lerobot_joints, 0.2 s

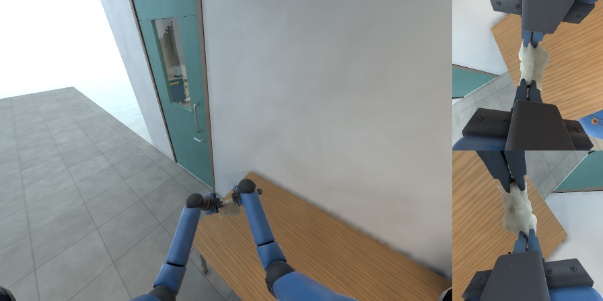R joints -15 21 89 1 -88 -93, 616 -64 257, 35 11 -93, 88 29 37, 8. L joints -11 10 97 21 -75 -71, 583 34 254, 43 -44 -79, -90 -22 -37, 8. Torso joints 816. Base. Head 0 38. Camera 117 0 996, 79 0 -62, 0 -100 0
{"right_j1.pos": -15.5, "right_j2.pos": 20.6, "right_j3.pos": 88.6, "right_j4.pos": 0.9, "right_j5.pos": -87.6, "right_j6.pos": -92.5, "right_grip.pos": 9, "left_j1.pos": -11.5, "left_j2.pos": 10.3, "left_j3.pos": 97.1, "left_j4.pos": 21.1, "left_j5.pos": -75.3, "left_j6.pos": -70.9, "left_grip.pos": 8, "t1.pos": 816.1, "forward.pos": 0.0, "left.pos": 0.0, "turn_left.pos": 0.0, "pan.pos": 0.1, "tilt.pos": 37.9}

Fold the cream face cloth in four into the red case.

{"right_j1.pos": -15.5, "right_j2.pos": 20.6, "right_j3.pos": 88.7, "right_j4.pos": 0.9, "right_j5.pos": -87.5, "right_j6.pos": -92.7, "right_grip.pos": 5, "left_j1.pos": -11.4, "left_j2.pos": 10.2, "left_j3.pos": 97.0, "left_j4.pos": 21.1, "left_j5.pos": -75.1, "left_j6.pos": -70.9, "left_grip.pos": 5, "t1.pos": 816.1, "forward.pos": 0.0, "left.pos": -0.1, "turn_left.pos": 0.0, "pan.pos": 0.0, "tilt.pos": 37.9}
